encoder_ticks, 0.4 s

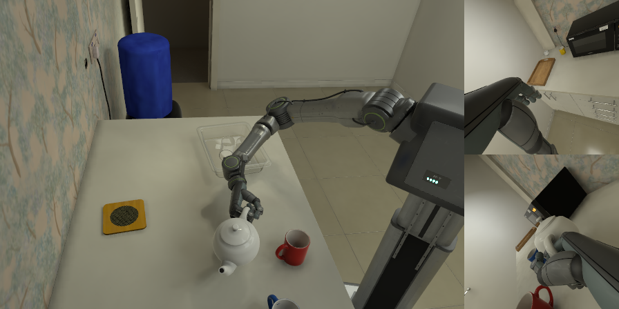R joints -20 62 101 152 -47 -15, 427 -436 141, 3 99 -15, 100 -4 -4, 0, tips 41 77 121, 25 50 75, 6 48 78, -11 42 64, -26 45 65. L joints 22 136 124 119 -54 37, 447 405 532, 0 0 -100, -100 0 0, 114, tips 18 13 147, 25 -124 148, 5 -124 149, -15 -125 145, -33 -123 122. Torso joints 931. Camera 1137 -98 994, -66 -44 -61, -59 80 6
1823,2749,3194,3773,1518,1879,0,41,77,121,25,50,75,6,48,78,-11,42,64,-26,45,65,2293,3592,3456,3398,1439,2469,114,18,13,147,25,-124,148,5,-124,149,-15,-125,145,-33,-123,122,931

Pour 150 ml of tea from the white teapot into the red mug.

1819,2782,3082,3824,1268,1765,0,41,78,121,24,49,72,9,43,63,-13,50,79,-26,45,65,2297,3587,3457,3394,1434,2472,114,18,13,147,25,-124,148,5,-124,149,-15,-125,145,-33,-123,122,932
